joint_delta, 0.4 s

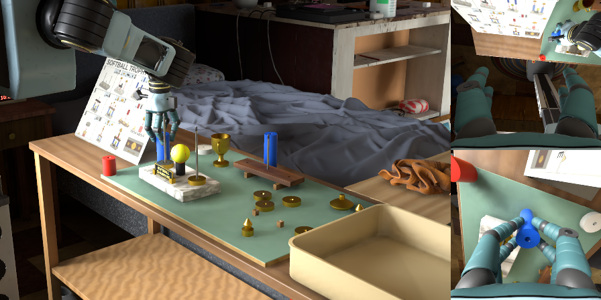R joints 63 -4 -81 58 62 -84 48, 486 63 101, 0 0 -100, 97 23 0, 10, tips 19 -9 132, 19 17 131, -19 20 131, -19 -17 131. L joints 124 58 -98 109 -66 104 -37, 410 238 443, 0 0 -100, 0 -100 0, 112, tips 19 66 131, 19 -66 131, -19 -66 131, -19 66 131. Torso joints 779. Base. Camera -628 -1339 654, 66 68 -31, 72 -70 0

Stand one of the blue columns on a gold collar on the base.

R506506505516503488506490t499515491i500474488m500474489r500523489 L500500500500500500500500 B500500500
